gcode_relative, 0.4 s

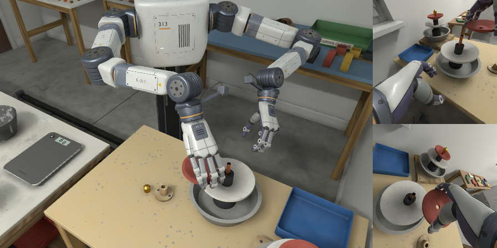R 725 -13 192, -6 2 -100, 98 20 -5, 96, tips 2 -3 123, 30 112 117, 3 118 116, -21 114 113, -32 125 84. L 579 181 115, 8 -49 -87, -98 -18 1, 60, tips 15 -9 125, 24 -84 125, 6 -84 125, -10 -40 66, -22 -39 60. Base. Camera 1250 -162 782, -76 14 -63, 18 98 0

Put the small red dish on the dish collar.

T1 G91 G1 X-15.1 Y63.4 Z7.9 A0.0 B0.0 C4.8 S87.6
